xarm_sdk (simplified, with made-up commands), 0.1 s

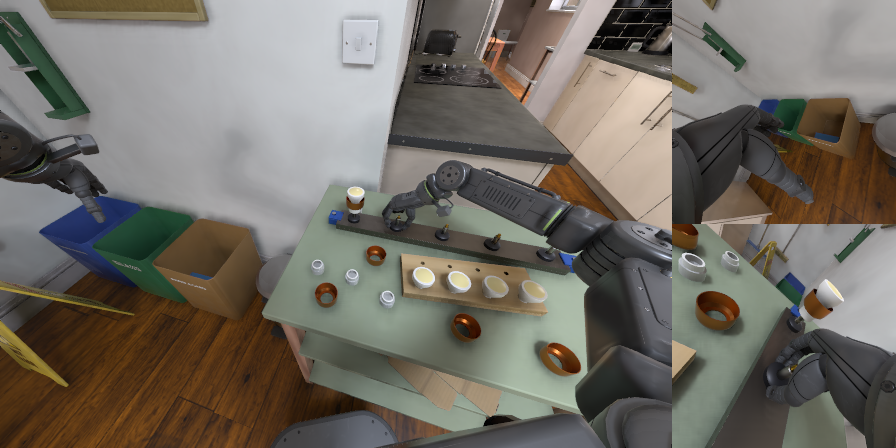R 563 -255 35, -1 2 -100, 49 87 1, 29, tips 13 17 104, 21 59 106, 5 59 105, -8 37 47, -18 35 42. L 527 380 222, 0 0 -100, -88 -48 0, 81, tips 13 10 103, 18 -89 104, 3 -90 105, -11 -90 102, -24 -88 86. Base. Head -9 44. Camera 134 -12 490, 70 -11 -70, -15 -99 0
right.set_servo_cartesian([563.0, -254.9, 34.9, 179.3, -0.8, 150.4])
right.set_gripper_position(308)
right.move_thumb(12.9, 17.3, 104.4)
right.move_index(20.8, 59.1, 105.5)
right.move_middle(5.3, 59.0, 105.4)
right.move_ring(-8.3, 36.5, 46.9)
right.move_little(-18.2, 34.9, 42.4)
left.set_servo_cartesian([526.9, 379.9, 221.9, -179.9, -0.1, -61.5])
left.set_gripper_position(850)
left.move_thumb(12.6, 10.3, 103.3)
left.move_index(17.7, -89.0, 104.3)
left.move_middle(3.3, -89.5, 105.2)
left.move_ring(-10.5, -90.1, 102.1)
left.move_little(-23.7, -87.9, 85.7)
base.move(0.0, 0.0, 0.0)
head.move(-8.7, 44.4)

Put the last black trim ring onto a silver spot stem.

right.set_servo_cartesian([563.1, -254.6, 35.2, 179.2, -0.9, 150.4])
right.set_gripper_position(325)
right.move_thumb(12.9, 16.3, 104.4)
right.move_index(20.8, 60.1, 105.5)
right.move_middle(4.2, 60.1, 105.4)
right.move_ring(-8.8, 35.7, 47.6)
right.move_little(-17.9, 34.9, 42.5)
left.set_servo_cartesian([527.1, 379.9, 221.8, -179.9, -0.1, -61.5])
base.move(0.1, 0.0, 0.0)
head.move(-8.8, 44.5)
